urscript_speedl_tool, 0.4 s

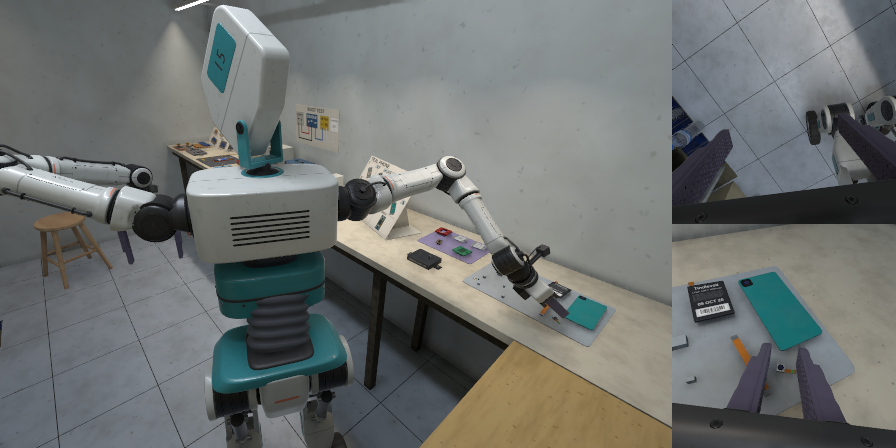R 660 601 748, 76 64 7, 9 0 -100, 31. L -549 531 872, 0 100 0, 95 0 30, 128. Base. Camera 1446, 1 42 91, 100 -2 0

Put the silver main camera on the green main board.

speedl(in_tool([-0.014, -0.003, 0.030, 0.05, 0.01, -0.01]), a=5) # right
rq_move(213) # right
speedl(in_tool([0.000, 0.000, 0.000, 0.00, 0.00, 0.00]), a=5) # left
rq_move(0) # left
set_base([0.000, 0.000, 0.000])
